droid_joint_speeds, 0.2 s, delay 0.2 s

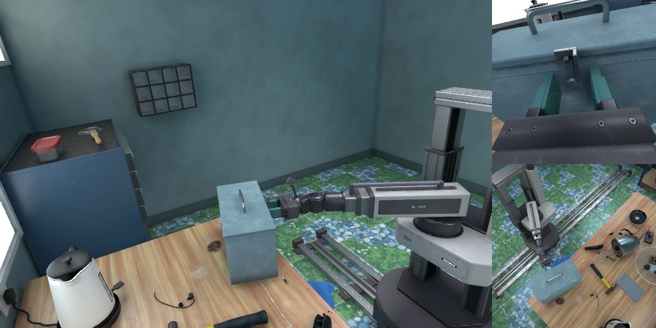R joints 33 23 23 -90 15 -92, 598 -302 159, 95 -31 0, -31 -95 3, 43. Torso joints 289. Base. Camera 1073 587 774, -38 -84 -39, -89 45 -9

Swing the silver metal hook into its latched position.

[0.07, -0.039, -0.039, -0.02, 0.24, 0.02, 0.41, 0.000, 0.000, 0.000, 0.00]
